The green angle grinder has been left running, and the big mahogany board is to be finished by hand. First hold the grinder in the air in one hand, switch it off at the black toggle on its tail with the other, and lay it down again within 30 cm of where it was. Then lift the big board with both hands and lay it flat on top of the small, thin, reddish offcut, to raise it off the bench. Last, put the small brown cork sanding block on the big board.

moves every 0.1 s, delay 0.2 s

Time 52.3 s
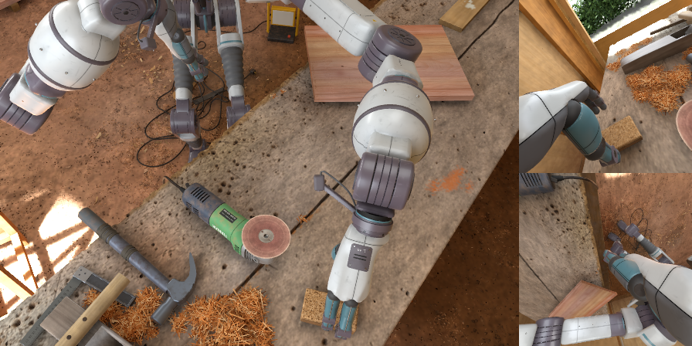C555 R484644442594522526469588536035t572628592i538677619m506689626e360681430 L537693315500600500526500597092t521498653i530386655m506386654e579659447

hold
L501501500
hold
hold
L500505500t500497500i500504500m500504500e501500501
L499513500t500496500i500505500m500505500e502502502
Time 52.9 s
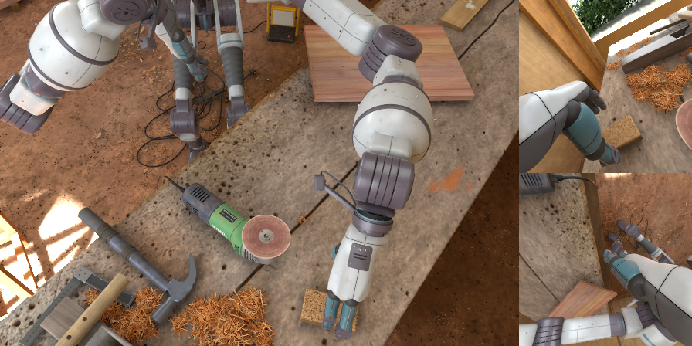C555 R484644442594522526469588536035t572628592i538677619m506689626e360681430 L538693316500600500526500597092t521498653i530386655m506386654e579659447

L500523501t500496500i500505500m500505500
L500530501t500496500i500505500m500505500
L501531500t500496500i500505500m500505500
L500527500t500496500i500505500m500505500
L500520500t500496500i500505500m500505500
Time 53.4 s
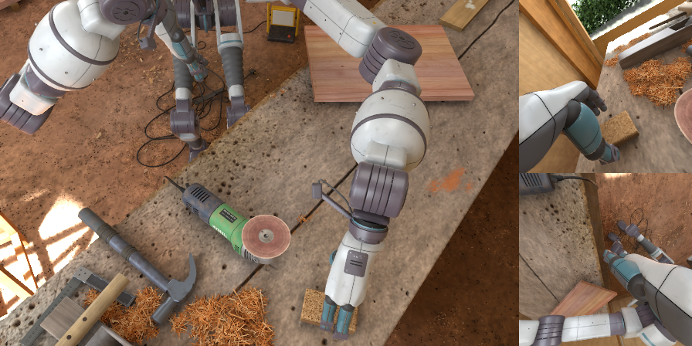C555 R484644442594522526469588536035t572628592i538677619m506689626e360681430 L537704316500600500526500597080t521493653i530393655m506393654e580664448

L500513500t500496500i500505500m500505500
L500507500t500496500i500505500m500505500
L500503500t500496500i500505500m500505500
Lt500496500i500505500m500505500
Lt500496500i500505500m500505500
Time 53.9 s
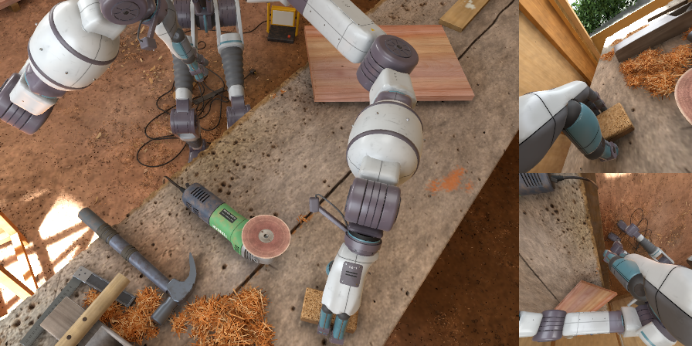C555 R484644442594522526469588536035t572628592i538677619m506689626e360681430 L538712316500600500526500597065t521487653i530401655m506401655e580668449

Lt500496500i500505500m500505500
L500500500t500500499i501500500m500501500
Lt500488499i500506499m500503499
Lt501475497i500514498m500507498
Lt502466494i499521496m500511497
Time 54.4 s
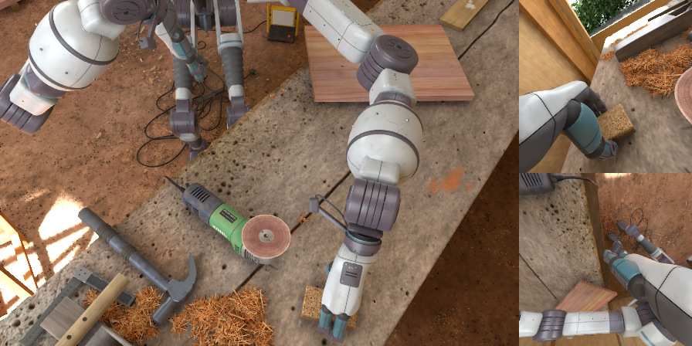C555 R484644442594522526469588536035t572628592i538677619m506689626e360681430 L538712316500600500526500597060t522485653i530405655m506405655e580668449

hold
Lt503466493i500523495m500514497
Li500523495
hold
L500499500
L500496500
L500492500
